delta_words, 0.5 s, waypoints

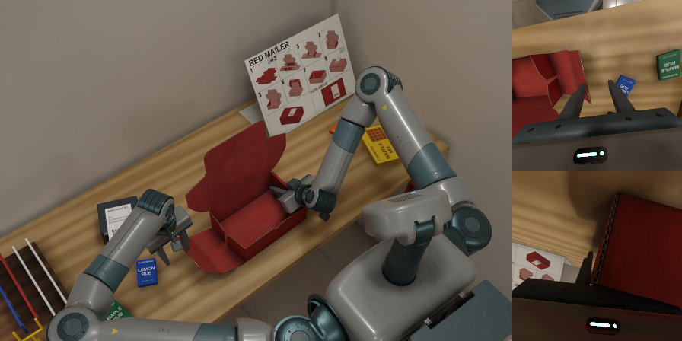R 70 1387 1072, -43 63 65, -76 14 -64, 18. L -215 1297 778, 6 99 11, -77 12 -63, 56. Base. Camera 1413, 0 77 64, 100 0 0

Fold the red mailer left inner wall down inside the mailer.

R left 1 down 1 away 2 tipaway 2 tipleft 1 close 2 L right 25 down 67 away 28 tipaway 12 cw 1 tipright 18 B500500500
